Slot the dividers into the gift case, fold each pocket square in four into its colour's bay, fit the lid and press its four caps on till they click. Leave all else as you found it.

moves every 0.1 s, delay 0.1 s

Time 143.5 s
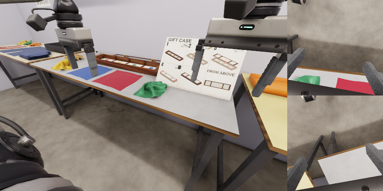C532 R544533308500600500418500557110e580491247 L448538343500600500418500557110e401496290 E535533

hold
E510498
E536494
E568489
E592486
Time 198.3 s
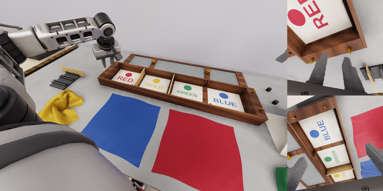C546 R603549321476597511459500409110e602512246 L447581382477592532418499443028e405533318 E535546

L450500511501484501500
L450500511501484501500
L450499511501484500500
L450499511501485500500
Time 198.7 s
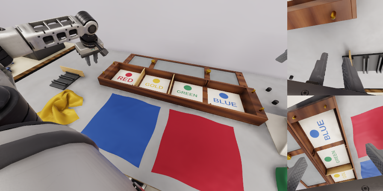C546 R603549321476597511459500409110e603512246 L425581387469591526434500425028e401533313 E535546

L450499511501485501500
L452500510501484501500
L454501510501484500500
L459503509501485500500
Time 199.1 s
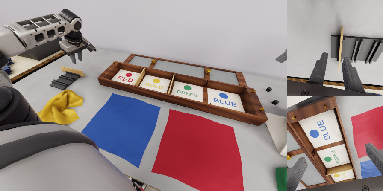C546 R603549321476597511459500409110e602512246 L403581392463591519454500411028e400533313 E535546

L465507507500486501500
L474511505500491501500
L483515504
L490519503
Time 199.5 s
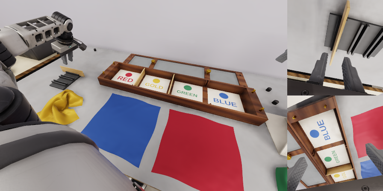C546 R603549321476597511459500409110e602512246 L391586394461591514467500406028e402534315 E535546

L495522502
L499523500
L500523500
L501519500e502500502
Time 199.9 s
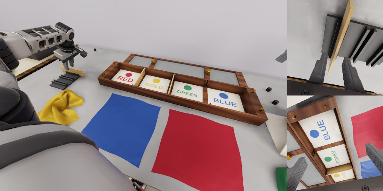C546 R603549321476597511459500409110e603512246 L389596394460591514467500406028e403536316 E535546

L500513500
L500506500
L500502500
hold
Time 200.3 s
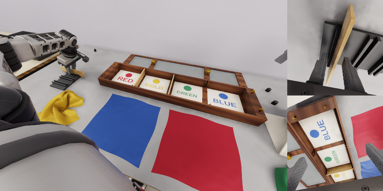C546 R603550321476597511459500409110e603512246 L389601394460591514467500406028e404536316 E535546

hold
L501499500500500500472
L501498501
hold
hold
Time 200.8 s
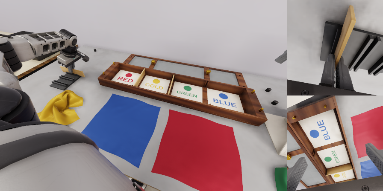C546 R603550321476597511459500409110e603512246 L390600395460591514467500406004e404536317 E535546

hold
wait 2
L500493500
L500486500
L500482499
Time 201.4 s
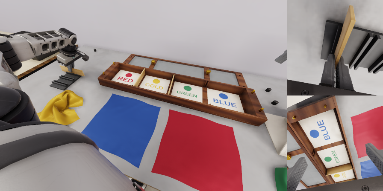C546 R603550321476597511459500409110e603512246 L390597395460591514467500406004e404536316 E535546

L500482500
L501477500
L503472499
L508472497
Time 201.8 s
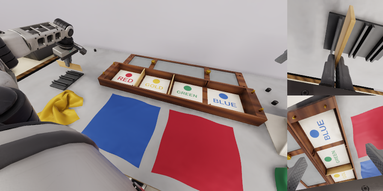C546 R603550321476597511459500409110e603512246 L390587395461591514467500406004e403534315 E535546

L514476496500501500500
L523482494500505501500
L532488492500510500500
L539494491500512500500
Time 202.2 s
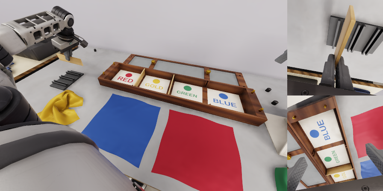C546 R603550321476597511459500409110e603512246 L400578392461590518459501409004e401533313 E535546

L543498489500512500500
L547500488499512500500
L549500488499512500500
L550500488500512499500
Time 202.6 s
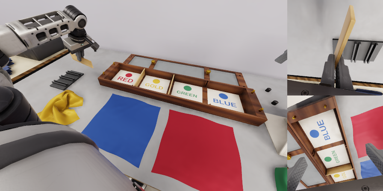C546 R603550321476597511459500409110e603512246 L421578387465590525443500418004e401533313 E535546

L549500488500512499500
L549500488499512500500
L550501488499512500500
L549501488500512500500e514500514
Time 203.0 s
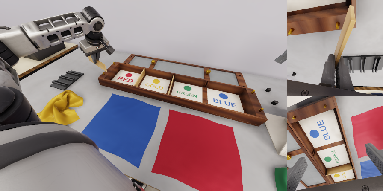C546 R603550321476597511459500409110e603512246 L443578382470591530429500430004e405534318 E535546

L549500487500512500500e516499514
L549499487500512500500e518500515
L549500487500512500500
L549501488500512500500
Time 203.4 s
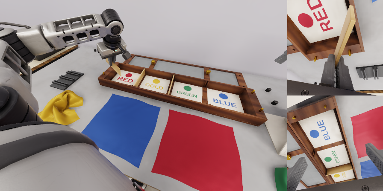C546 R603550321476597511459500409110e603512246 L464578376476590536417500444004e413534324 E535546

R500499500 L549501488499512500500
L550500487499512500500
L550500487500512499500
L549500487500512499500
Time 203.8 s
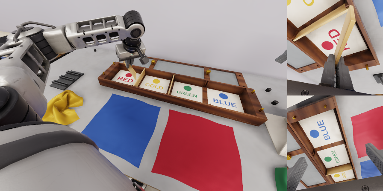C546 R603550321476597511459500409110e603512246 L486578371483591539408500460004e426536331 E535546

L549500487500512500500e534500512
L550500487500512500500e537497511
L550500487500512500500
L549500487500512500500
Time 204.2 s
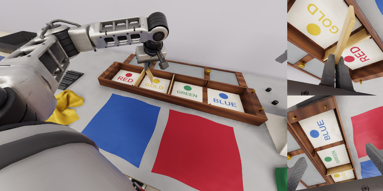C546 R603549321476597511459500409110e602512246 L508577365490591541403499478004e442535336 E535546

L549500487500512499500
L550500487500512499500
L550500486500512500500
L549500486500512500500e540498497
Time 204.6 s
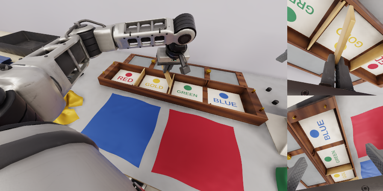C546 R603549321476597511459500409110e602512246 L530577359498591542400499496004e460536337 E535546

L549500487500513500500e538496495
L550500487500513499500e537496493
L549500486500512499500
L548500486501512500500
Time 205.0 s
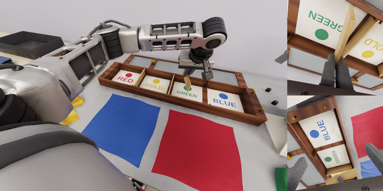C546 R603550321476597511459500409110e603512246 L552578353505591541401499514004e477535334 E535546

L546501487501512500500
L541503489500512499500
L535505490500511499500
L526508493500507500500
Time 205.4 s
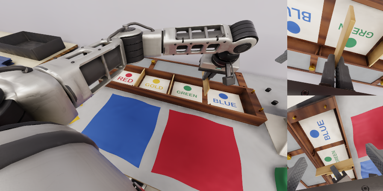C546 R603550321476597511459500409110e603512246 L571579348513591540405499532004e492536328 E535546

L518511495500503500500
L510514498
L504515499
L501516499
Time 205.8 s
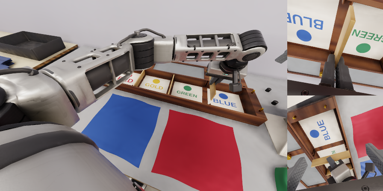C546 R603550321476597511459500409110e603512246 L576585347514591540406499534004e496538325 E535546

L500515500e500504500
L500509500
hold
L500500500
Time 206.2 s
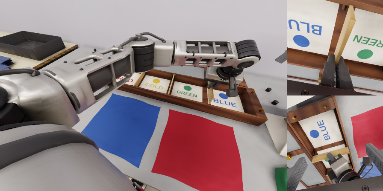C546 R603550321476597511459500409110e603512246 L576589347514591540406499534004e496539325 E535546

hold
hold
L501501502
L501501503500499499500
L501502502
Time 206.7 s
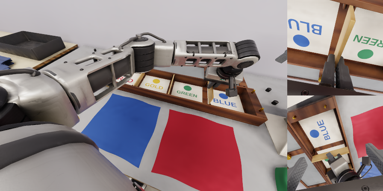C546 R603550321476597511459500409110e603512246 L576589347514591540406500534004e496540325 E535546

L500504501
L500505500
L500504500
L500502500
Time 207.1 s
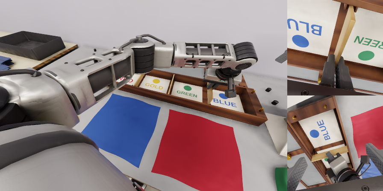C546 R603550321476597511459500409110e603512246 L576591348514591540406500533004e496541325 E535546

L500501500
hold
hold
L500505500
L500510500
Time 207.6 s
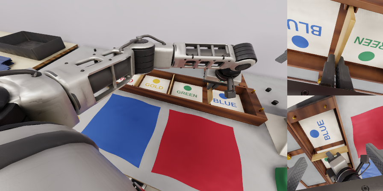C546 R603550321476597511459500409110e603512246 L577591348514591540406500533004e496541325 E535546

L500512500
L500511500
L500511500
L500511500
